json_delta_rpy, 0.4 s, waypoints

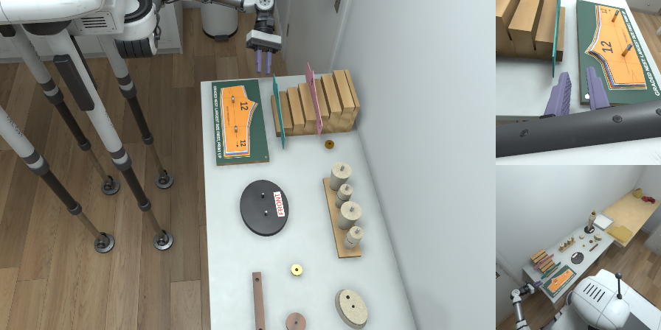R 606 60 64, -11 -89 -44, -92 -7 38, 22. Base. Camera 463 -881 1010, 5 52 -85, 100 -9 1

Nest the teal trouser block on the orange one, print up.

{"arm": {"position": {"x": 29.2, "y": -2.4, "z": 2.9}, "rotation": {"roll": -10.3, "pitch": -20.1, "yaw": 0.1}}}
